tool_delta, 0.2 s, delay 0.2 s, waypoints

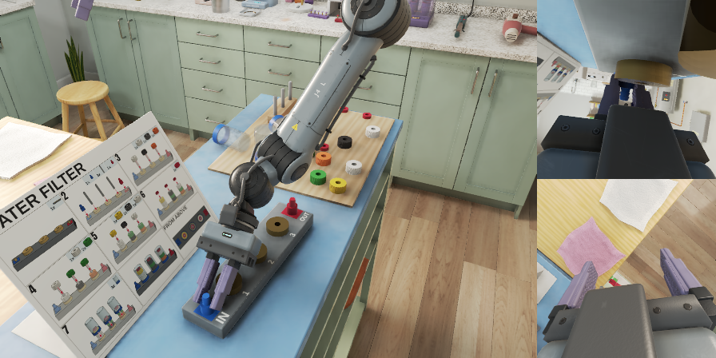R -470 285 1137, -44 88 -20, -42 0 91, 94. L -105 588 483, -34 58 -74, 91 0 -42, 22. Base. Camera 638, -1 58 82, 100 1 0

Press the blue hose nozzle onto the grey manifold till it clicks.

R499502499500499500500 L499499499500500500491 B500500500
